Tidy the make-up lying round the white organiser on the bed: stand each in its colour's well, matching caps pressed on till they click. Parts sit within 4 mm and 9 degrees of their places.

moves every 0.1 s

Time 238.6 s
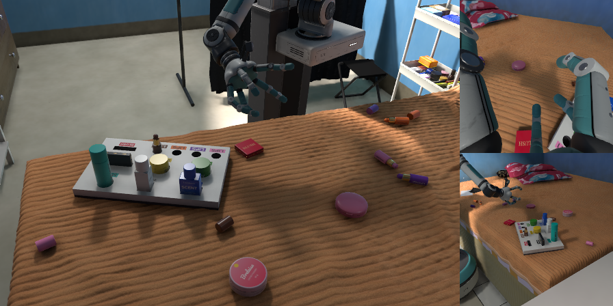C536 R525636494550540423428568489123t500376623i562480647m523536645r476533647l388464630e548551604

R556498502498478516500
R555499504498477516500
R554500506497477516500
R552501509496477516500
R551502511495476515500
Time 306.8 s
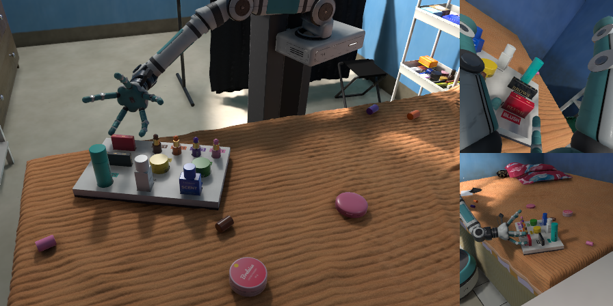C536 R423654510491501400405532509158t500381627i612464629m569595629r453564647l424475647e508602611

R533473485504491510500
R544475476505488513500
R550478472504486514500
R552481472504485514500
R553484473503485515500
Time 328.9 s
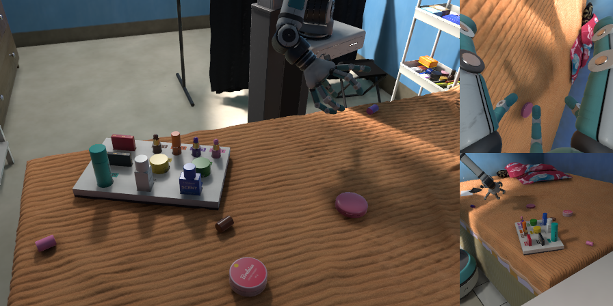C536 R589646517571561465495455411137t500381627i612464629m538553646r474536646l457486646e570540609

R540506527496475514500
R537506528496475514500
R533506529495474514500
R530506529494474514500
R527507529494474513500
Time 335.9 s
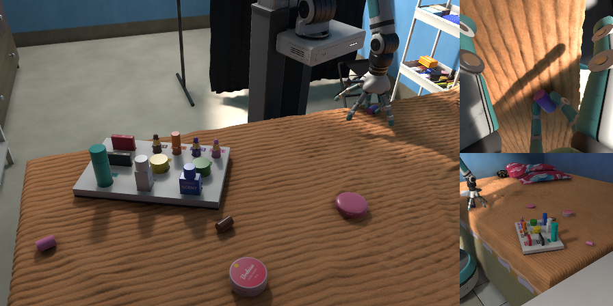C536 R626683564500600500576500565107t500381627i612464629m519526646r481526646l389464630e602536616

R499488500
R499480501
R499475501
R500476500
R500482500
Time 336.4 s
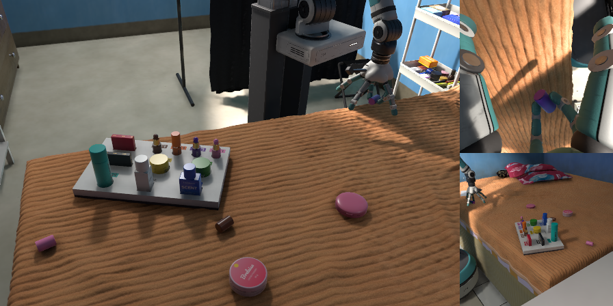C536 R626672564500600500576500565107t500381627i612464629m519527646r481526646l389464630e598533624

R499491500
R499497500
hold
hold
R498495496499500499500
R496491489497500499500
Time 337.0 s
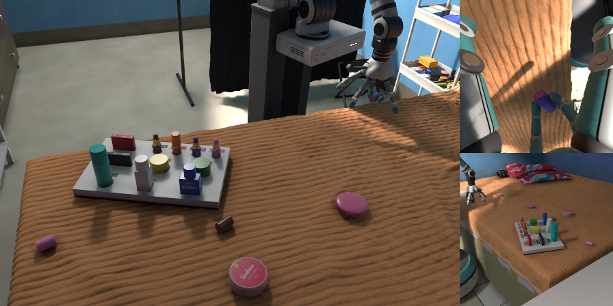C536 R626670563500600499576500565107t500381627i612464629m519527646r481526646l389464630e597532626

R491490477494499499500
R485490464491499499500
R477492454488499500500
R472493447486498500500
R469493446485497501500
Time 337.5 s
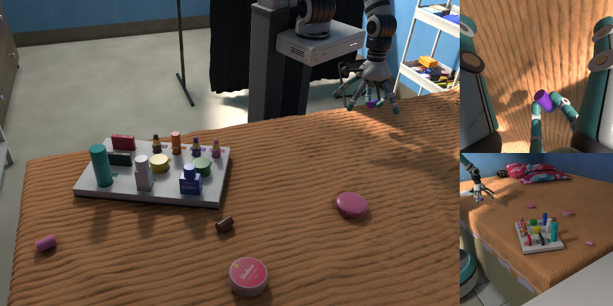C536 R617666542502598482574511566107t500381627i612464629m519527646r481526646l389464630e594533623

R466493447484497502500
R463493449484498502500
R460493451484498503500
R458492453484497504500
R456492456485496504500
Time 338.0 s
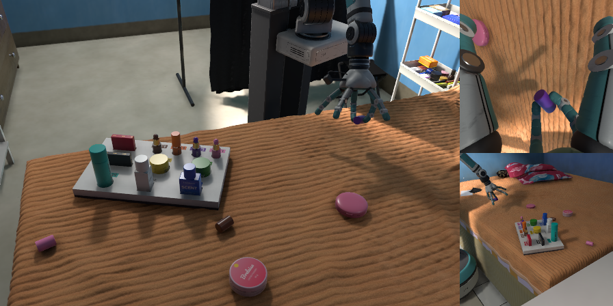C536 R596662514499589455569533564107t500381627i612464629m519527646r481526646l389464629e590535615

R453491458485497505500
R450491461485497506500
R447490464485497507500
R444489467485496507500
R442488471485496508500
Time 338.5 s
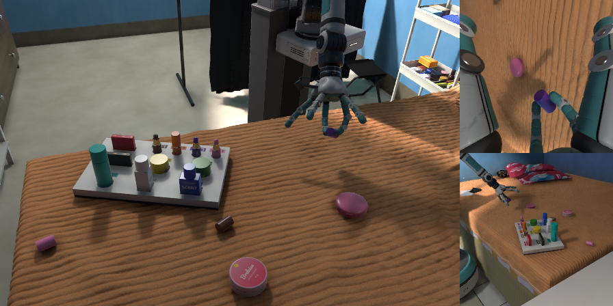C536 R569657492494574432560557556107t500381627i612464629m519527646r481526646l389464629e581540606

R440487474485496509500
R438487477485497509500
R437489482485497510500
R437490488485496511500
R437490492485496511500
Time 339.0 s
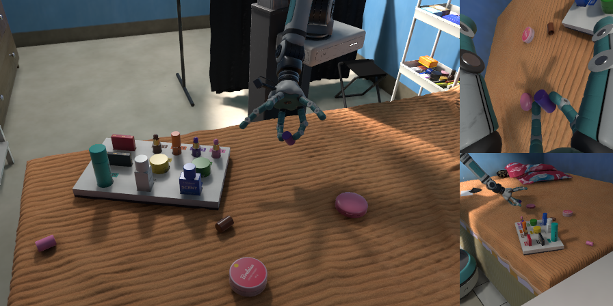C536 R536651480489551415544580542107t500381627i612464629m519527646r481526646l389464629e568546600

R437490498486497512500
R437491503486497512500
R437493509486497513500
R438495515486497514500
R441497521486497514500
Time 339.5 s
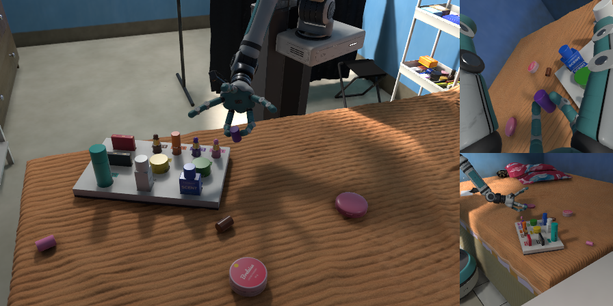C536 R500646482486524404520596521107t500381627i612464629m519527646r481526646l389464629e549555598

R445500526487497513500
R453504528488498512500
R463508526490499510500
R477510518494499506500
R489510510497500503500
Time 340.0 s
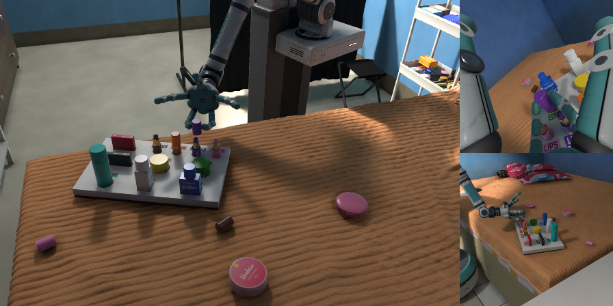C536 R477649495487503401500600503107t500381627i612464629m519527646r481526646l389464629e532567600

R497505503498500501500
R500502501
hold
hold
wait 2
R502498500
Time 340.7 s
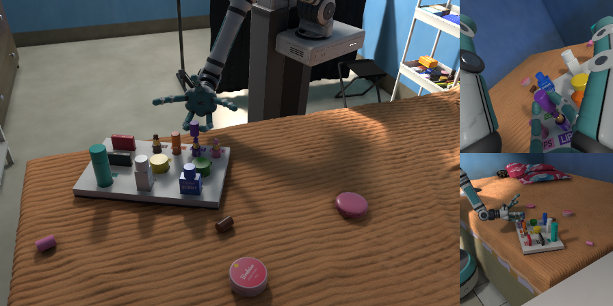C536 R476650496487501401499600501107t500381627i612464629m519527646r481526646l389464629e531569599

hold
hold
R501499501
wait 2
R501504501500500501500
R501509501
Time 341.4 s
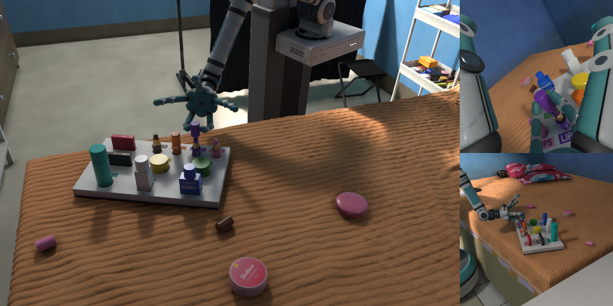C536 R477652496487501401499600501107t500381627i612464629m519527646r481526646l389464629e531569599

R501512501500500501500
R501513501
R500513500
R500513500
R501511501
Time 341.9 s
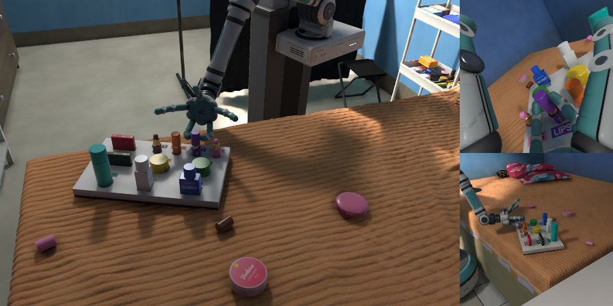C536 R477659496487501401498600501107t500381627i612464629m519527646r481526646l389464629e529574597

R501509501
R500505500
R500501500
hold
hold
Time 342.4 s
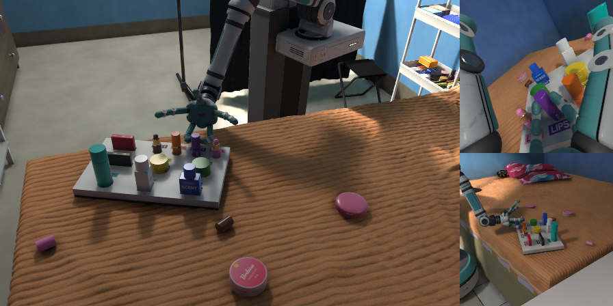C536 R477661496487501401498600501107t500381627i612464629m519527646r481526646l389464629e528577597

Rm506508499r494508499
Rm505507498r495507498
hold
Rm506508500r494509500
Rm504505501r496505501
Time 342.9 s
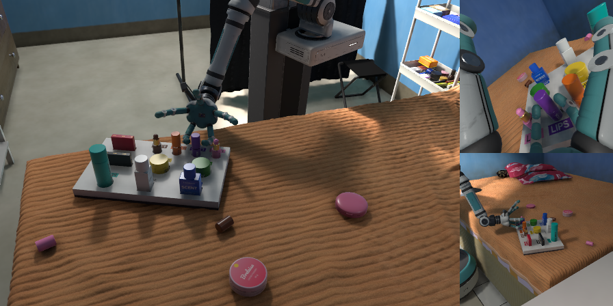C536 R477661496487501401498600501122t500381627i612464629m525535645r474535645l389464629e528576597

Rm502503502r498503502
hold
hold
Rm500499500
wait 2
R502496506
R502492512
R501486518
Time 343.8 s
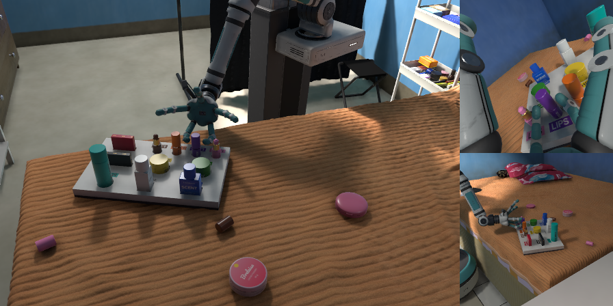C536 R477660498487501401498600501124t500381627i612464629m527536646r473537646l389464629e528574598

R501481520501500500500
R498471518502501500500
R494463512504503499500
R493463497508505497500
R493469481511508496500
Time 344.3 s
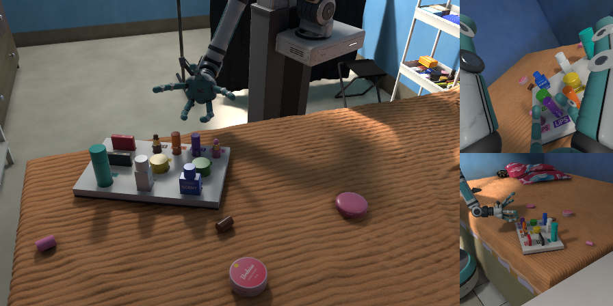C536 R475644505483508402500600508124t500381627i612464629m527536646r473537646l389464629e534559606

R495477467513511495500
R498483459514513493500
R506488455514513492500
R515492454514513491500
R525495455513513489500
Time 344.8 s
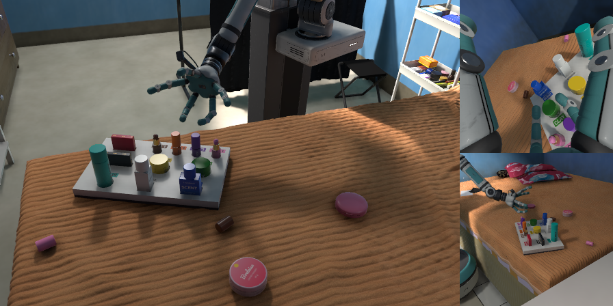C536 R475637483465536413518593531124t500381627i612464629m527536646r473537646l389464629e548553601

R534498457513512488500
R542500461512511488500
R548502465512509488500
R553504471511507488500
R556505476511506488500
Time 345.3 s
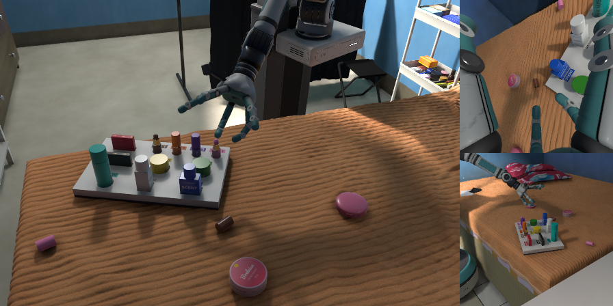C536 R498639462462562431546577545124t500381627i612464629m527536646r473537646l389464629e560557590

R558506480511505489500
R560507483510504489500
R561507488510503490500
R561507491510502490500
R561508494510501490500
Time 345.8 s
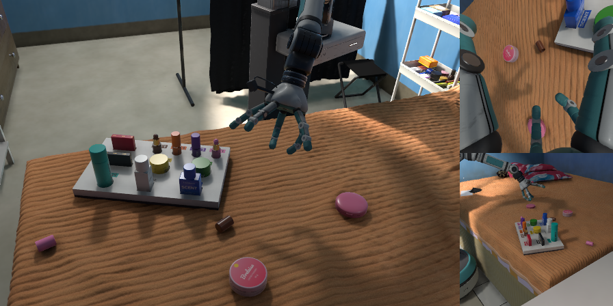C536 R532644454472581448563556554124t500381627i612464629m527536646r473537646l389464629e571562581

R561508496510501491500
R561508498511500491500
R562508500511499491500
R561510503510499492500
R561511506510499492500
